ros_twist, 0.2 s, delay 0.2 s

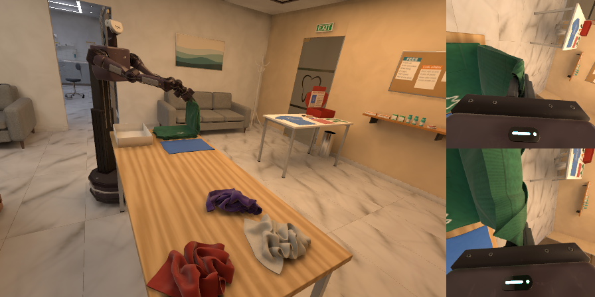R 807 34 1097, 52 51 -68, 48 48 73, 8. L 678 164 1098, 52 51 -68, 48 48 73, 8. Base. Camera 1466 -1691 1423, -20 91 -36, 96 25 11

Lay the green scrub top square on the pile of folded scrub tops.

right_twist: {linear: {x: -0.080, y: -0.074, z: -0.059}, angular: {x: 0.00, y: 0.00, z: 0.00}}
right_gripper: {position: 0.005}
left_twist: {linear: {x: -0.069, y: -0.072, z: -0.060}, angular: {x: 0.00, y: 0.00, z: 0.00}}
left_gripper: {position: 0.000}
cmd_vel: {linear: {x: 0.000, y: 0.000}, angular: {z: 0.00}}
